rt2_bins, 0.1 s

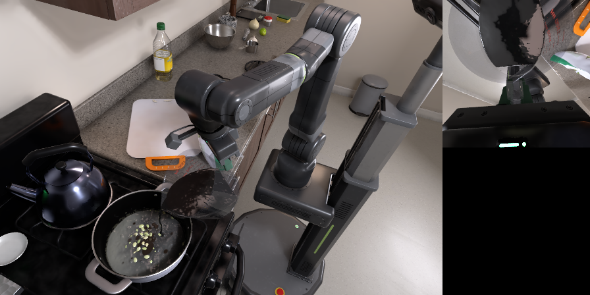R 226 371 1190, -21 -25 -95, 77 -64 0, 12. Camera 89 822 1685, 23 -69 -69, -92 -39 8

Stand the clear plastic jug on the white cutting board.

0 128 128 128 128 128 128 255
